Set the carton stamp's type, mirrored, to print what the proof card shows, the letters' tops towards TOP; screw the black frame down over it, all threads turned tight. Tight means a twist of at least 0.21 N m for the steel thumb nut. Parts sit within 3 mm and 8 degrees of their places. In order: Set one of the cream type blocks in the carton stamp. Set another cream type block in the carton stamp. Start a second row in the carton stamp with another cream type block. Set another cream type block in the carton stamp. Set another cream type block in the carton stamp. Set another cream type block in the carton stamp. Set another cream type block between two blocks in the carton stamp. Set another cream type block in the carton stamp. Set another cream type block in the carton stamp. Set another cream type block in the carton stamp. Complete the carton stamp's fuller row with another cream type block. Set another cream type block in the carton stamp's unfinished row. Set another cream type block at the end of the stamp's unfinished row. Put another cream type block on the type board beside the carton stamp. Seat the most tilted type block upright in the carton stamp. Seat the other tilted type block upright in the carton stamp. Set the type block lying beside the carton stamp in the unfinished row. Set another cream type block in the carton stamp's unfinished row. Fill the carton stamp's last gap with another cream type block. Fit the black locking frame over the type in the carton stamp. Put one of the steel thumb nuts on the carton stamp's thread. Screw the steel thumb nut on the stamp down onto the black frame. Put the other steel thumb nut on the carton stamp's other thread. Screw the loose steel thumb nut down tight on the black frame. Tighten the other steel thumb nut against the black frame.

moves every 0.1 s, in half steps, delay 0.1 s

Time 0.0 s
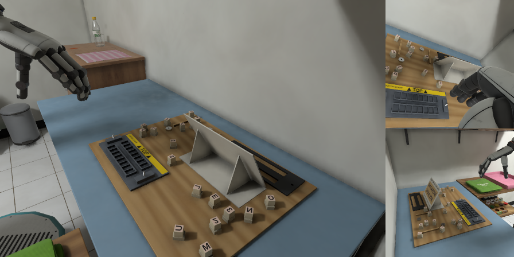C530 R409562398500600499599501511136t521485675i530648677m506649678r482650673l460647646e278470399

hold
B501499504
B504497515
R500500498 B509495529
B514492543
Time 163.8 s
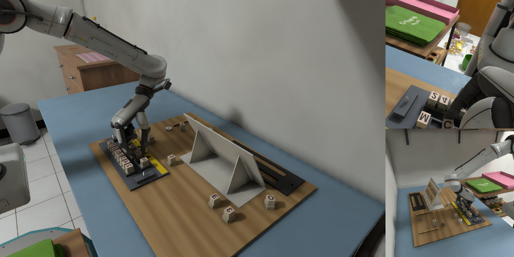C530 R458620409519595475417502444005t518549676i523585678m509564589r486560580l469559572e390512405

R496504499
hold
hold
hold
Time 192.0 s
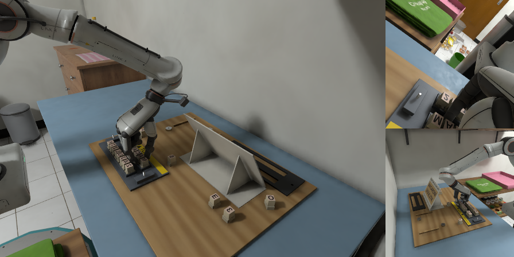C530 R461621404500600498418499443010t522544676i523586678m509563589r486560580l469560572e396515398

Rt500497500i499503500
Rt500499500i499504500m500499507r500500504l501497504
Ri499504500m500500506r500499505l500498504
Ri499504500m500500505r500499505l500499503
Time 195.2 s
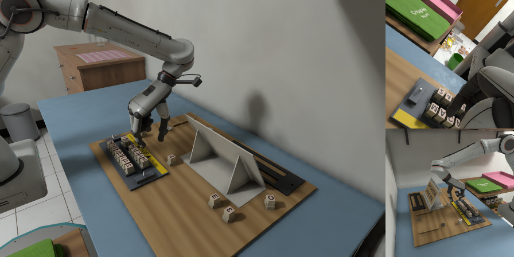C530 R470608411500600498418499443026t521533676i522600678m509562606r486557594l470555584e402512404

R504500489498488499500
R512500475498476499500
R518500460499462497500
R526500446498448495500
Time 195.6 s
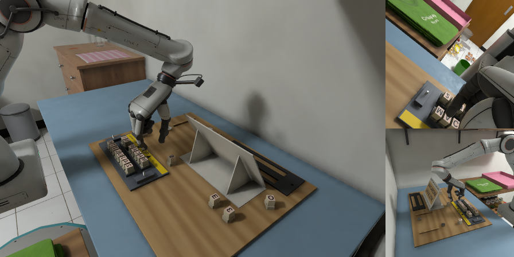C530 R473609406501600498429499429026t521533676i522600678m509562606r486557594l470555584e401510403

R528502440496442494500
R531502437496438494500
R532502435497438492500
R530500434497438492500
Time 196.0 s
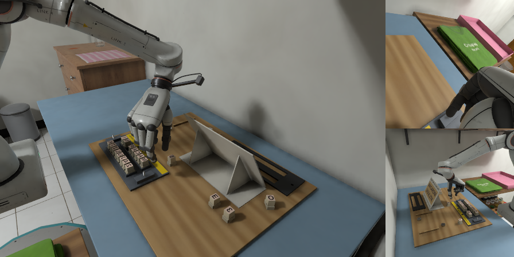C530 R481610393506600498468500405026t521533676i522600678m509562606r486557594l470555584e393504399

R530500434497438490500
R531502433497438490500
R530502434499438491500
R529500436501438492500
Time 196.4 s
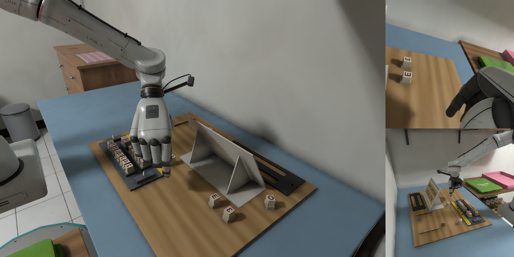C530 R488611379510599501515500401026t521533676i522600678m509562606r486557594l470555584e383498393

R531500433502438490500
R531502433502440490500
R531502437503442493500
R531502443503444493500
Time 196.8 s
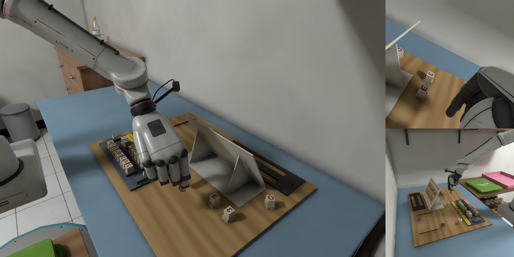C530 R495612366511599509558501419026t521533676i522600678m509562606r486557594l470555584e377496386

R530500452503452493500
R526498461503464493500
R527496470503472493500
R525496475502476494500
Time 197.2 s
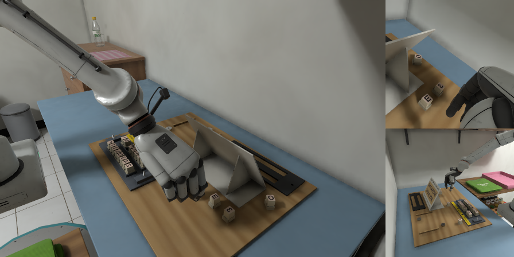C530 R501613358510598515580501441026t521533676i522600678m509562606r486557594l470555584e379497380

R523498479503480497500
R523498481503482497500
R526500482504480495500
R530500484504478495500
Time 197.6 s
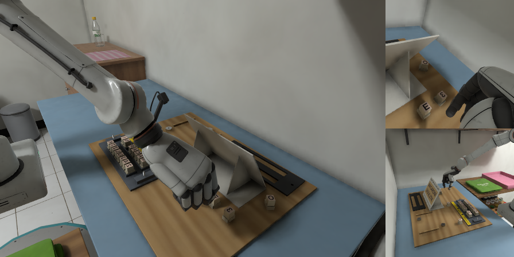C530 R507613354508598519589501454026t521533676i522600678m509562606r486557594l470555584e384499376

R540500486503476497500
R553500486506472496500
R570500491508470497500
R589500496510468495500
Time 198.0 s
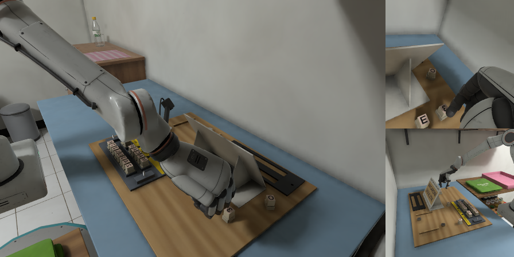C530 R518614351505597524597502474026t521533676i522600678m509562606r486557594l470555584e395506370

R603500506510468495500
R604500515510476495500
R598498524508484497500
R589496526508488497500
